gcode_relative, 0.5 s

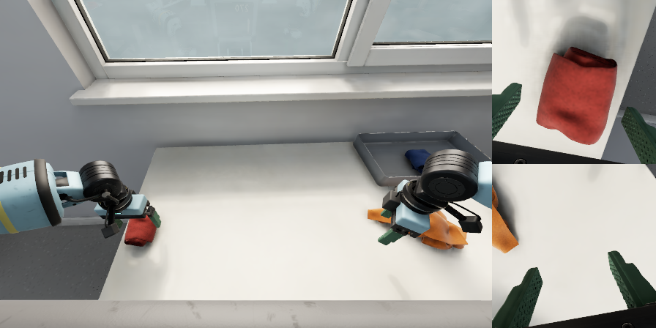R 372 -356 902, 0 0 -100, -87 49 0, 70. L 418 325 822, -1 1 -100, -2 100 1, 106. Base. Head 0 48. Camera 156 0 1379, 67 0 -74, 0 -100 0

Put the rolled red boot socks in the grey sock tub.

T2 G91 G1 X-0.9 Y0.5 Z-43.0
